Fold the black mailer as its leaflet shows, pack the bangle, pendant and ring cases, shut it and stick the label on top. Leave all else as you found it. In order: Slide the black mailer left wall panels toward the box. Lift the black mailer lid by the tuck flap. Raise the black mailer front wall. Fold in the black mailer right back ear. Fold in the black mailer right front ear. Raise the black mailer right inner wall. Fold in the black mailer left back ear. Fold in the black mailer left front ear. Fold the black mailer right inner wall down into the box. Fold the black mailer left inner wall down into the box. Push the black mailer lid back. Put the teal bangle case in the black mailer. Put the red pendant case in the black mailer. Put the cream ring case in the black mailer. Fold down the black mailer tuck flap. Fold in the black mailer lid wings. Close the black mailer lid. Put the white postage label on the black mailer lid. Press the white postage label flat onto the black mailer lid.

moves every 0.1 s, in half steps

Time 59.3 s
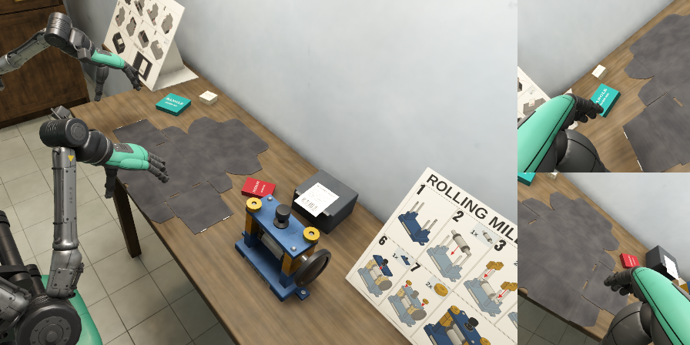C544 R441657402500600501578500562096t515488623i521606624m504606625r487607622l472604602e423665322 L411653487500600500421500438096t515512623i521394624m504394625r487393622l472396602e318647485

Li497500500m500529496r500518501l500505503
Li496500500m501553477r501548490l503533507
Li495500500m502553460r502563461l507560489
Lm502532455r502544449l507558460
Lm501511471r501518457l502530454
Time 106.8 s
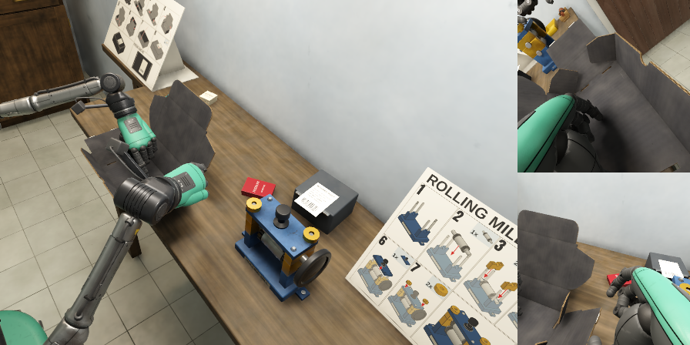C544 R468647391473584547575488565037t515511614i515583614m506543574r490540566l478539559e424659295 L431681442501600500438500578056t515502625i515405625m506456574r490459566l479461559e340645439

hold
hold
R506506505 Lt498494500
R507506504
R508506506
hold
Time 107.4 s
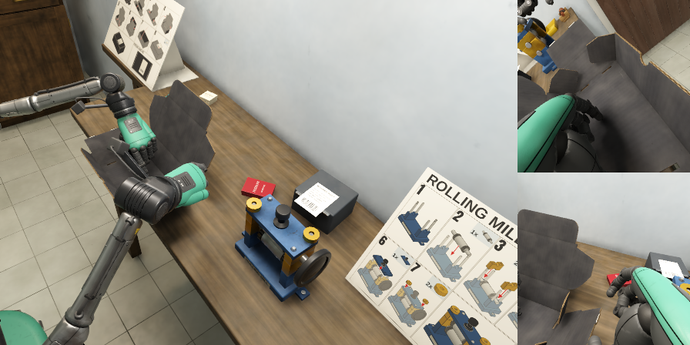C544 R468647391473584547575488565037t515511614i515583614m506543574r490540566l478539559e424659295 L431681442501600500438500578056t515502624i515405625m506456574r490459566l479461559e340645439

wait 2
Rt500499500i500501501 Lt498493501
Rt501495505i500506506
Rt503488509i500514510
Rt496482509i500519508
Rt499483505i501515503
Rt500489501
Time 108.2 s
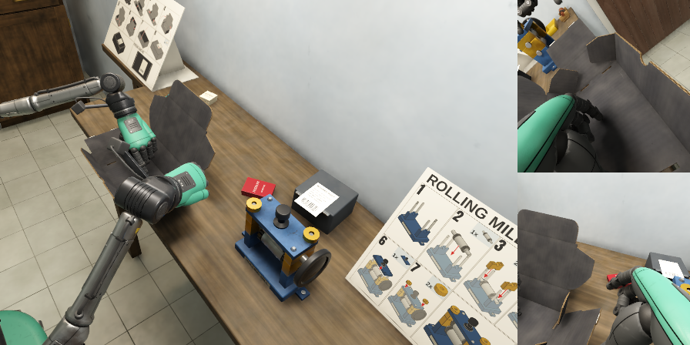C544 R468647391473584547575488565066t514493624i514604624m506543574r490540566l478539559e424659295 L431681442501600500438500578056t515502624i515405625m506456574r490459566l479461559e340645439

Rt501495499 Li500502500
hold
Lt497493501
R504500507500496500500t500509501i500495501 L497522505499498502500t499493500i500506499
R501490516499490496500i500490502 L494498508499494502500t500491496i500512490
